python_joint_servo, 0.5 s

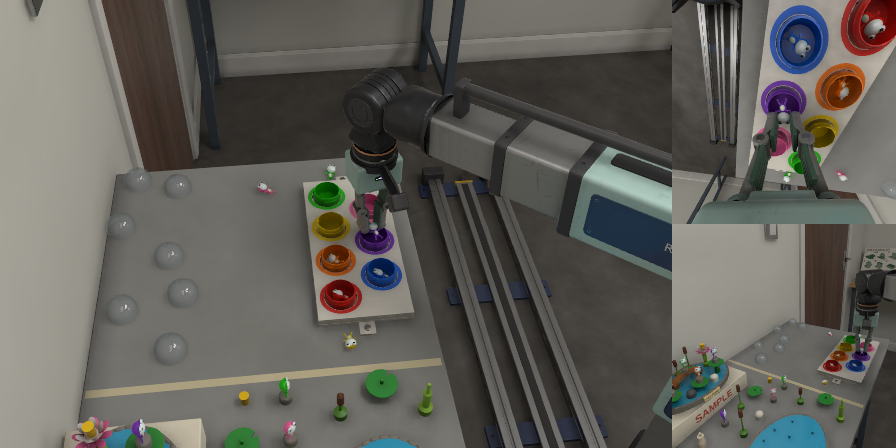R joints 86 86 75 77 0 -87 30, 97 -608 48, 0 0 -100, 90 -43 0, 15. Torso joints 624. Base. Camera 720 -101 861, -51 -48 -72, -68 73 0
arm.servo_j([1.494, 1.507, 0.075, 0.077, 0.001, -1.510, 0.519])
arm.gripper.move(0.015)
torso.move(0.624)
base.move(0.000, 0.000, 0.000)

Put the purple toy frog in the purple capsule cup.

arm.servo_j([1.493, 1.503, 0.075, 0.077, 0.000, -1.506, 0.521])
arm.gripper.move(0.025)
